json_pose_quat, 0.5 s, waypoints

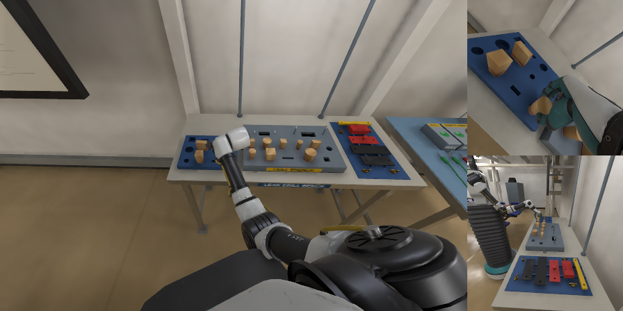R 577 -226 52, 0 0 -100, 99 -16 0, 30, tips 15 23 124, 24 68 125, 6 68 125, -10 40 63, -21 39 57. Base. Head -23 49. Camera 64 -33 672, 61 -25 -75, -39 -92 0
{"arm": {"position": [0.577, -0.226, 0.052], "rotation": [0.001, 0.762, 0.647, -0.001], "gripper": 0.030, "thumb": [0.015, 0.023, 0.124], "index": [0.024, 0.068, 0.125], "middle": [0.006, 0.068, 0.125], "ring": [-0.010, 0.040, 0.063], "little": [-0.021, 0.039, 0.057]}, "base": [0.000, 0.000, 0.000], "head": [-0.398, 0.850]}

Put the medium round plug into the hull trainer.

{"arm": {"position": [0.577, -0.226, 0.093], "gripper": 0.015, "thumb": [0.016, 0.041, 0.120], "index": [0.023, 0.060, 0.124], "middle": [0.005, 0.059, 0.122], "ring": [-0.010, 0.040, 0.059], "little": [-0.021, 0.039, 0.054]}, "head": [-0.395, 0.851]}
